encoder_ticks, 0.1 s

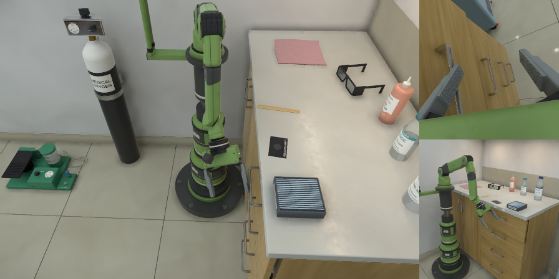R joints -6 65 107 -8 -40 44, 519 95 85, 62 24 -75, -3 -94 -33, 104. Camera 1058 67 898, -68 -4 -73, -5 100 -1
1981,2785,3269,1959,1596,2544,104

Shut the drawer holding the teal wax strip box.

1968,2784,3265,1963,1600,2548,104
